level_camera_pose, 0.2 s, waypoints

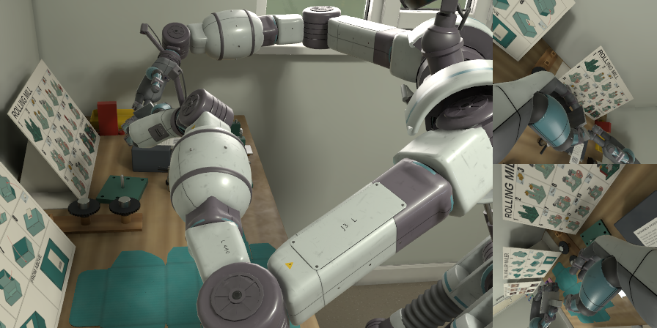R -222 502 1286, 14 -2 -99, -45 89 -8, 42, tips 22 26 153, 34 89 155, 9 89 154. L -205 495 1152, -20 18 96, 79 -56 27, 34, tips 22 -32 152, 33 -86 154, 9 -86 154. Base. Camera 758, 2 47 88, 100 -5 0
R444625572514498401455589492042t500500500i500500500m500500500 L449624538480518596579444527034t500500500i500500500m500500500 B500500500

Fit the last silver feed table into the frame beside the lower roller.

R445625572514498401454589492042m499500500 L449624538480518596579444527019t501489498i499509498m499510496
